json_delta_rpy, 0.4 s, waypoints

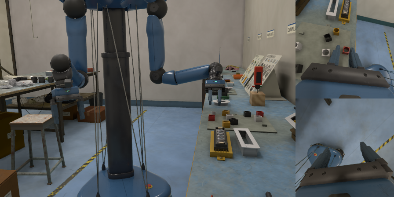R 463 -254 68, 21 9 -97, 42 -91 1, 94. L 408 403 83, 70 -36 -61, -46 -89 0, 31. Base. Camera 1495 -169 330, -96 22 -19, 23 97 -2

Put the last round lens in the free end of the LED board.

{"right": {"position": {"x": 0.1, "y": 0.0, "z": 0.0}}, "left": {"position": {"x": -57.9, "y": 25.5, "z": -22.2}, "rotation": {"roll": 0.0, "pitch": 0.2, "yaw": -0.1}}, "base": {"forward": 0.1, "left": -0.1, "turn_left": 0.0}}
